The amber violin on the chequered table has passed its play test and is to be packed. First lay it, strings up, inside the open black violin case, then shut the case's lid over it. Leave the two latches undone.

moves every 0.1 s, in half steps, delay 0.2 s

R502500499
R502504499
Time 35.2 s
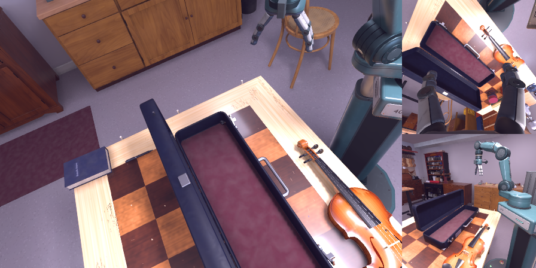C554 R530595376500600500593500464106t500437622i510562623m490562623e583559387

R502514499e500514500
R502526499e498532499
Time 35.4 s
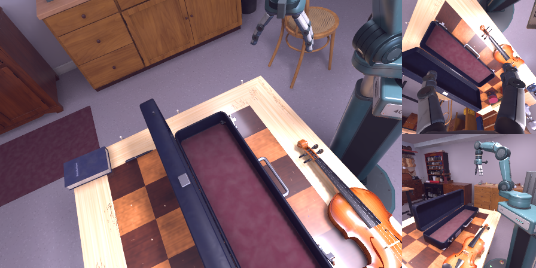C554 R530595376500600500593500464106t500437622i510562623m490562623e583559387

R503540497e500542500
R503550497e504542501
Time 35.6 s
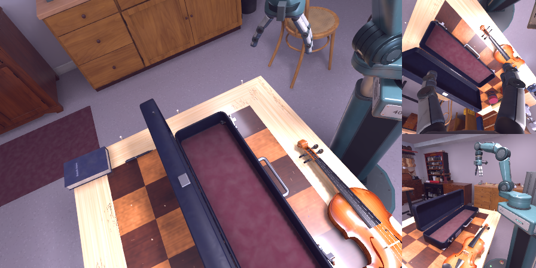C554 R530597376500600500593500464106t500437622i510562623m490562623e583560387

R502550499e504542501
R502546499e502542501
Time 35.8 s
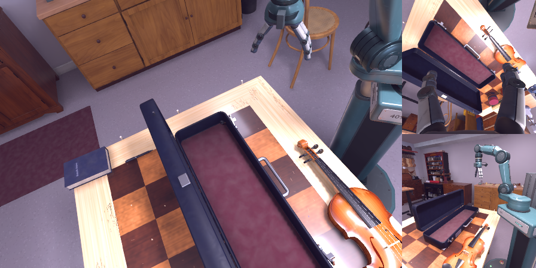C554 R530602376500600500593500464106t500437622i510562623m490562623e583564387

R501542498e500542500
R501540498e500542500
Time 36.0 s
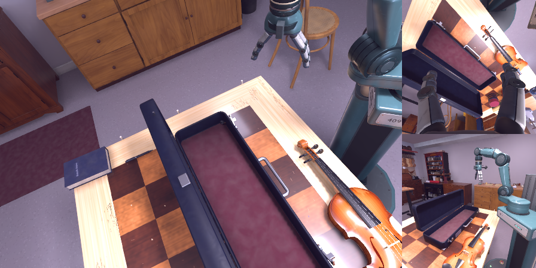C554 R530607376500600500593500464106t500437622i510562623m490562623e584569387

R502538499e500542500
R502540499e500542500
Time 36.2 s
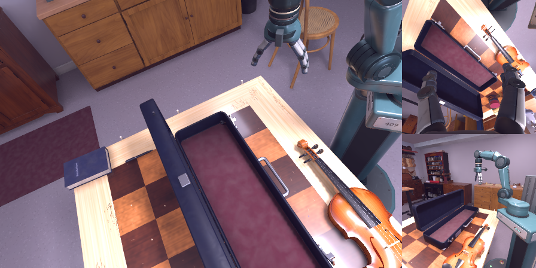C554 R530612376500600500593500464106t500437622i510562623m490562623e584573387

R502540499e500542500
R502540499e500542500
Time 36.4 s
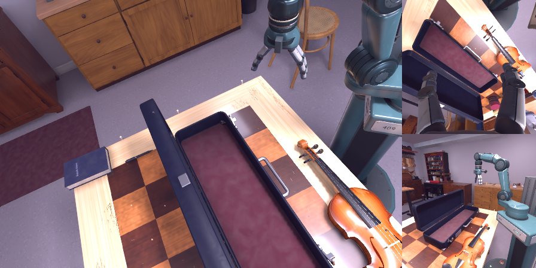C554 R530616376500600500593500464106t500437622i510562623m490562623e583578387

R503540497e500542500
R503534497e498542499
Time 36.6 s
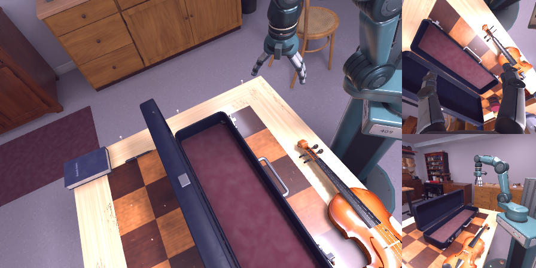C554 R530621376500600500593500464106t500437622i510562623m490562623e583582387

R502522499e494536498
hold
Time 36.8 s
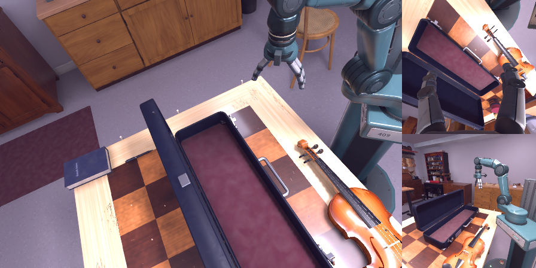C554 R530625376500600500593500464106t500437622i510562623m490562623e583587387

hold
hold
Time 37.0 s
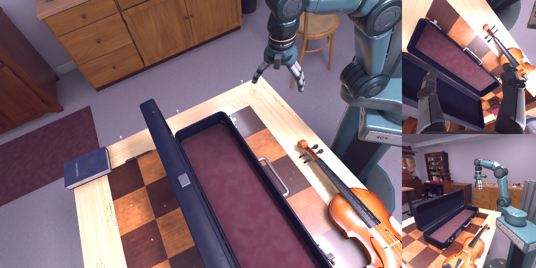C554 R530627376500600500593500464106t500437622i510562623m490562623e583591387

hold
R499504498500502500500t500501500i500499500m500499500
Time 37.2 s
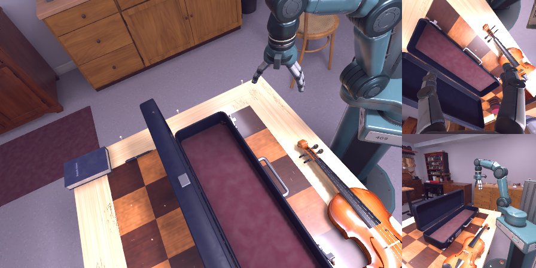C554 R530627376500600500593500464106t500437622i510562623m490562623e583591387

R497508495501506498500t500510500i500490500m500490500
Rt500512500i500488500m500488500
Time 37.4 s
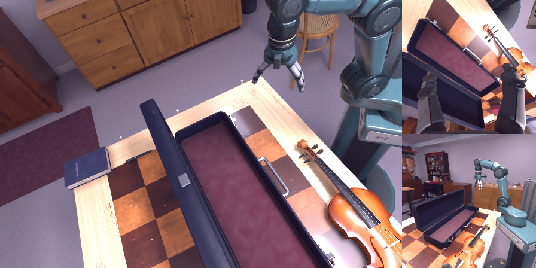C554 R530627376500600500593500464106t500437622i510562623m490562623e583591387

Rt500511499i500489499m500489499
R502500499t500508499i500490499m500490499
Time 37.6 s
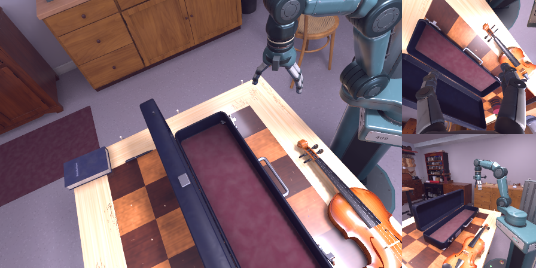C554 R530628376501600500592499462099t500442623i510556624m490556624e582591387

Rt500506500i500489500m500489500
Rt500506500i500488500m500488500
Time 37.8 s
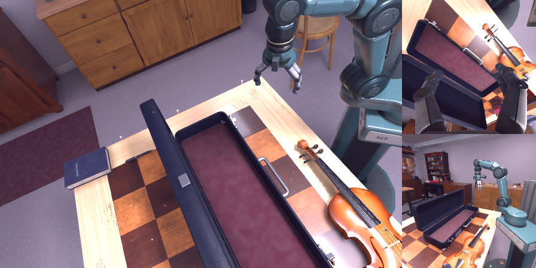C554 R530628376501600500592499462085t500449622i510549623m490549623e582591387

Rt500506500i500490500m500490500
Rt500507500i500495500m500495500
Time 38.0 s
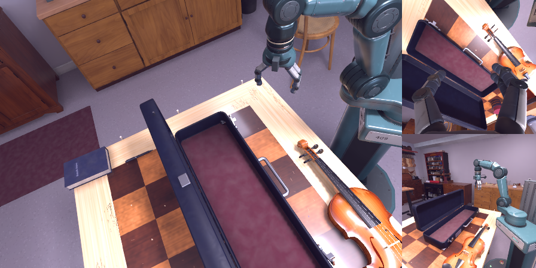C554 R530628376501600500592499462075t500453622i510543623m490543623e582591387

R503500497t500508500i500496500m500496500
Rt500501500i500499500m500499500
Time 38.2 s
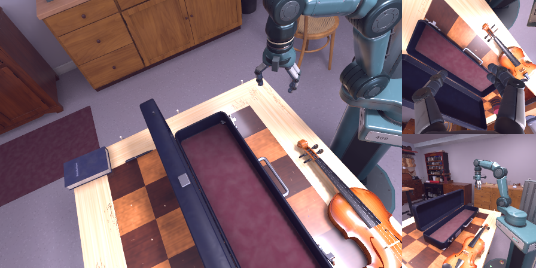C554 R530628376501600500592499462066t500456622i510537623m490537623e582591387

Rt500506500i500491499m500491499
Rt500501500i500499500m500499500
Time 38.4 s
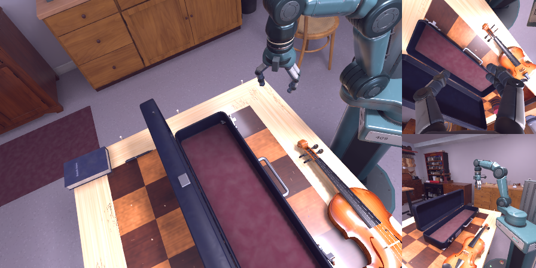C554 R530628376501600500592499462060t500461622i510535623m490535623e582591387

Rt500504500
hold
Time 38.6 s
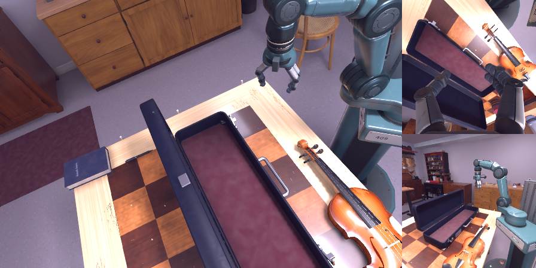C554 R530628376501600500592499462055t500462622i510532623m490532623e582591387

R501502498500504500500
R500506500501508498500
R497512503501512496500
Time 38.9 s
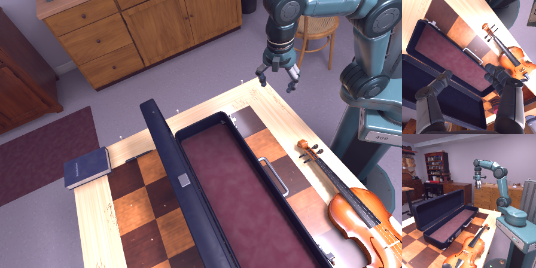C554 R530628376501600500592499461055t500464622i510534623m490534623e582591387

R495518505501518496500e493500488
R492522506502524494500e492500483
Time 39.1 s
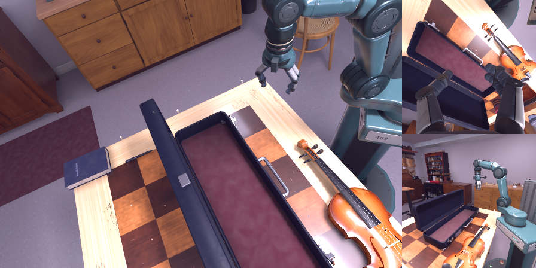C554 R530629376502600500591498458055t500464622i510534623m490534623e582591387

R492526506504528495500e490500483
R493532509504534493500e488502482
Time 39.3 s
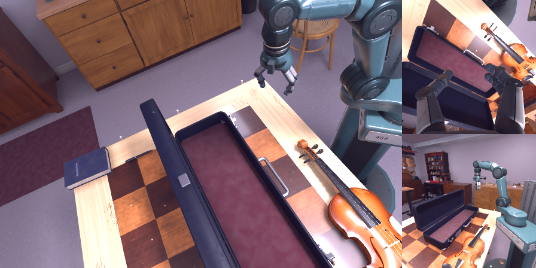C554 R529631377504600500587497451055t500465622i510534623m490534623e581592386

R497538510505538491500e489502480
R501542511505542489500e489502480
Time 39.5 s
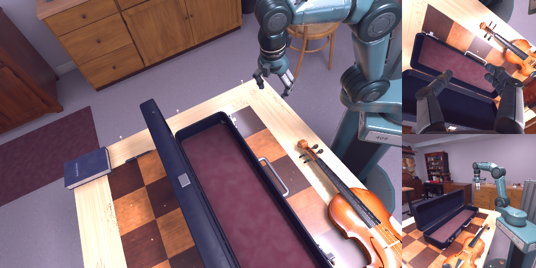C554 R528635378507600501581495442055t500465622i510534623m490534623e580592384

R506546510503544488500e489502478
R511552505503548488500e488504476
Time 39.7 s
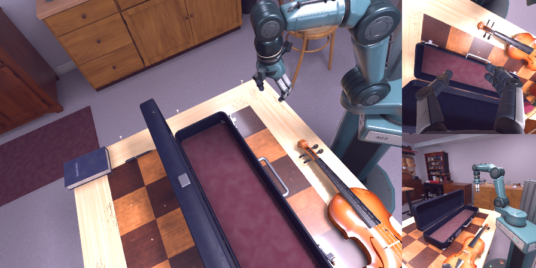C554 R527639379511599501572493430055t500465622i510534623m490534623e579592382

R515560498502552486500e486506475
R520572489499554481500e480508474
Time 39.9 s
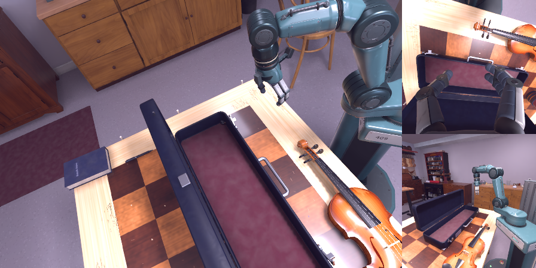C554 R528644380515599500558491419055t500465622i510534623m490534623e577592380

R525582478496558478500e476510475
R532590465494562478500e478514475
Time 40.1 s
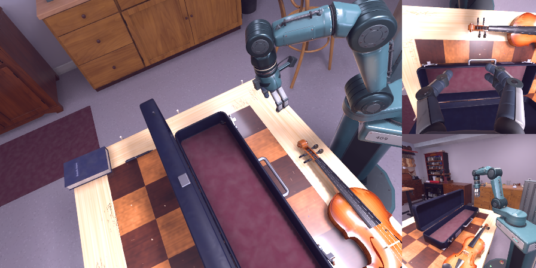C554 R530651380521598496540488409055t500465622i510534623m490534623e576593377

R543594458494564476500e479516478
R553592452493566471500e482518483
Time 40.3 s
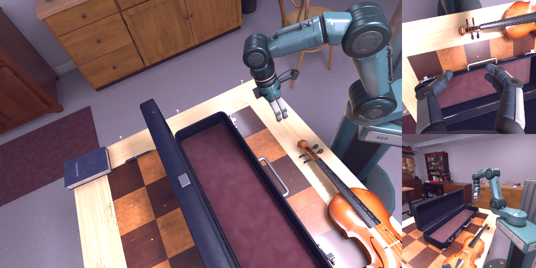C554 R533661377528596489518484403055t500465622i510534623m490534623e573594374

R559586450494568469500e485520487
R563578451498566470500e491522489
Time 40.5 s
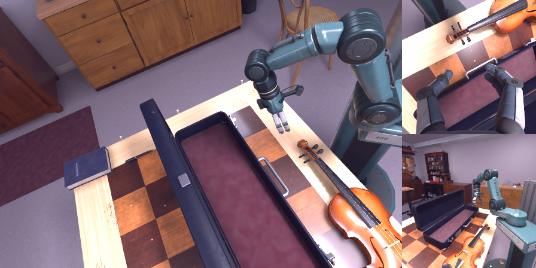C554 R537671372533592480493481402055t500465622i510534623m490534623e571595372

R567570452500564469500e496522491
R569562453500562469500e497522497
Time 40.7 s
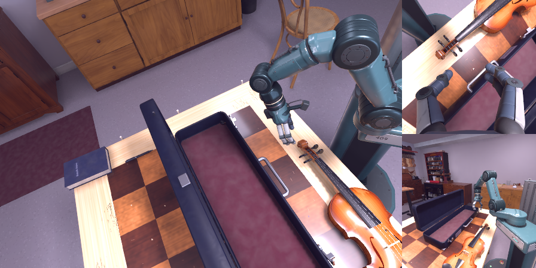C554 R544680366537587469466481408055t500465622i510534623m490534623e569598370

R569554455500558469500e500522500
R566546458502552469500e504522499
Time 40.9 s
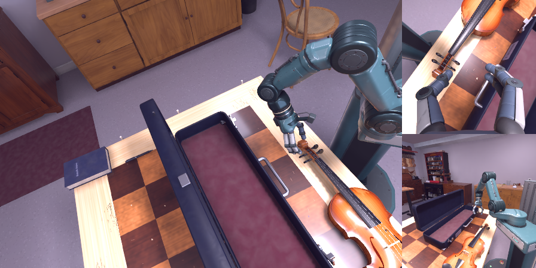C554 R551688360539583460443487419055t500465622i510534623m490534623e569600369

R562538463504546472500e506522502
R555532467503540474500e508518502
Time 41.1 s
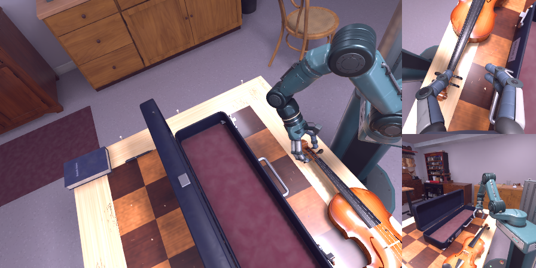C554 R558693355539578452426495432055t500465622i510534623m490534623e568602369

R549524472502532478500e508518502
R540518476503526482500
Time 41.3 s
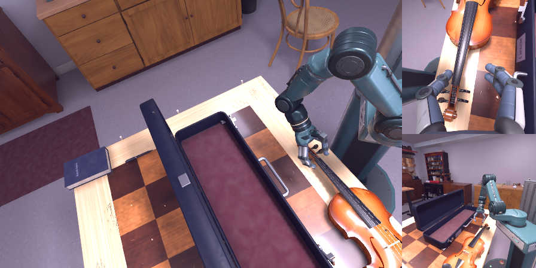C554 R565697351538575446416504446055t500465622i510534623m490534623e569605369

R530512483502520486500
R519508491501512490500
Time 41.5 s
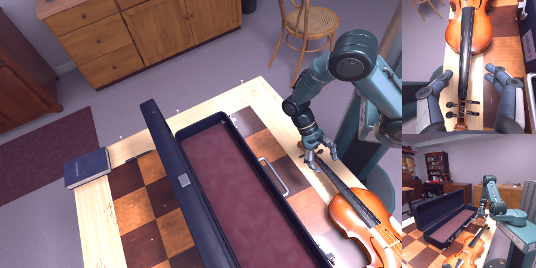C554 R570700348538573443411511455055t500465622i510534623m490534623e570607369

R509504496502506494500
hold
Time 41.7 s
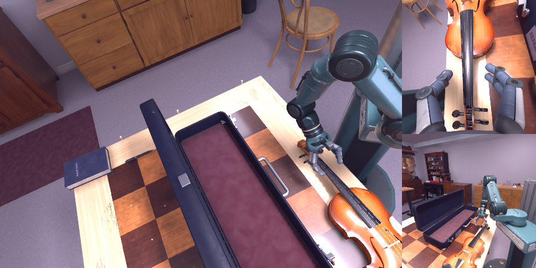C554 R572701347537571440409516462055t500465622i510534623m490534623e570607370

hold
R502498501
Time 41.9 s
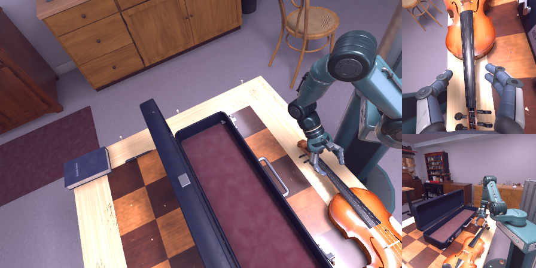C554 R573701346538571440409518463055t500465622i510534623m490534623e570608370

hold
R502504501t500501500
R504516499
R509530498t500502500i500498500m500498500
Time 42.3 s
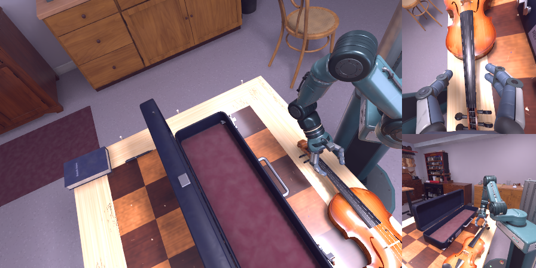C554 R573701346538571440409518463055t500465622i510534623m490534623e570607370

R512542495t500506500i500495500m500495500
R514552495t500502500i500498500m500498500
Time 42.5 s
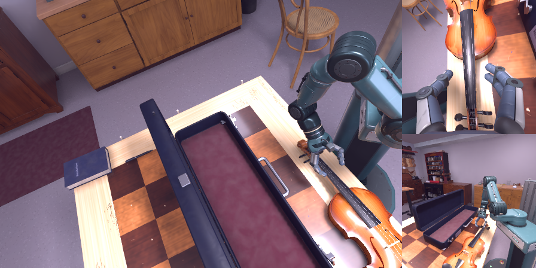C554 R574703346538571440409518463054t500465622i510534623m490534623e570609371

R516556496t500509498i500493499m500493499
R516554496t500501500i500499500m500499500
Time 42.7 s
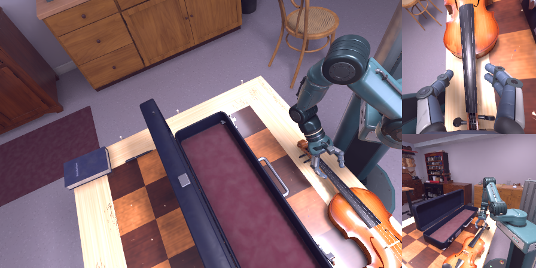C554 R575707346538571440409518463051t500467622i510532623m490532623e567612372

R514548495t500507499i500494500m500494500
R511538497t500501500i500498500m500498500
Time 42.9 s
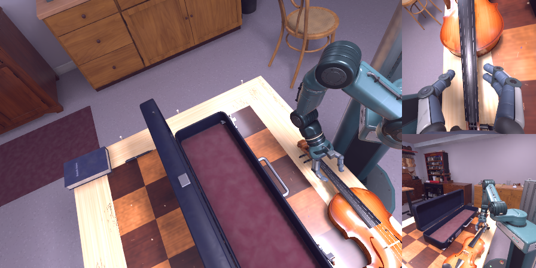C554 R576713345538571440409518463046t500470622i510530623m490530623e565617374

R509528496t500506499i500496499m500496499
R505518497t500500501i500499500m500499500
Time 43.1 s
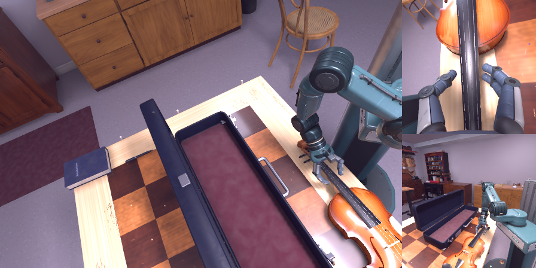C554 R578719345538571440409518463042t500472622i510528623m490528623e563622375

Rt500499501
hold
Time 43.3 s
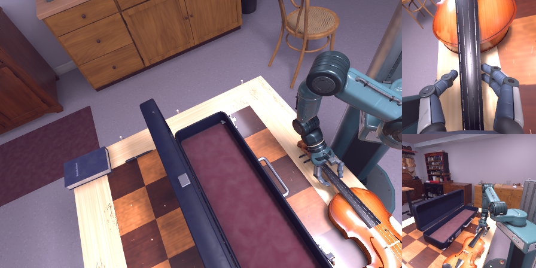C554 R579722344538571440409518463037t500474621i510526623m490526623e562625376

Rt500503500i500497500m500497500
Rt500505500i500496500m500496500
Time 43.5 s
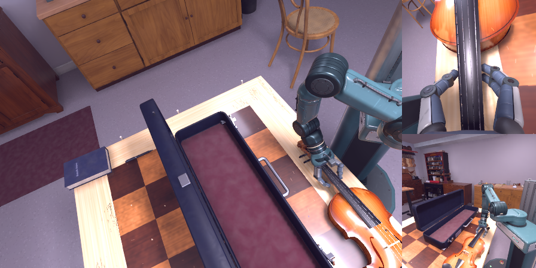C554 R579723344538571440409518463037t500474622i510526623m490526623e561626376

Rt500505500i500496500m500496500
Rt500505500i500496500m500496500
Rt500504500i500496500m500496500
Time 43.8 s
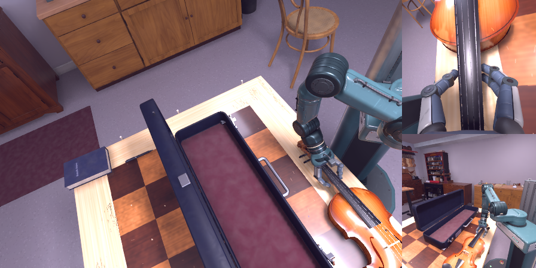C554 R579723344538571440409518463033t500476622i510524623m490524623e561626376

Rt500503500i500496500m500496500
Rt500503499i500499500m500499500
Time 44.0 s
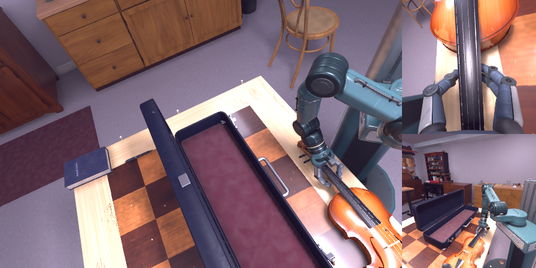C554 R579723344538571440409518463028t500479622i510522623m490522623e561626376

Rt500509497i500494499m500494499
Rt500504500i500496500m500496500
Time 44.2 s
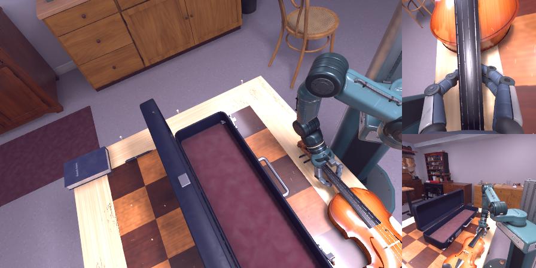C554 R579723344538571440409518463023t500481622i510519623m490519623e561626376

Rt500503501
Rt500502502i500497501m500497501
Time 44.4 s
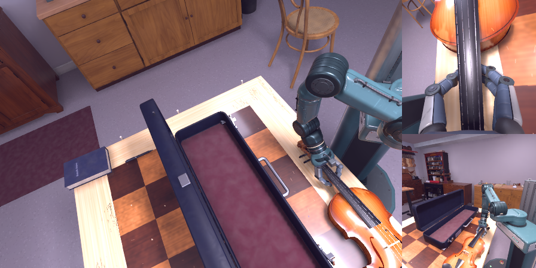C554 R579723344538571440409518463019t500484621i510518623m490518623e561626376

Rt500504501i500496501m500496501
Rt500505500i500496500m500496500
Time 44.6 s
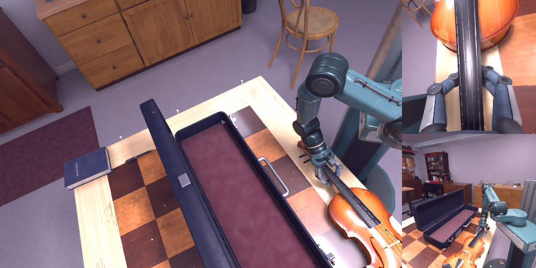C554 R579723344538571440409518463014t500487622i510515623m490515623e561626376

Rt500506500i500494500m500494500
Rt500506500i500494500m500494500
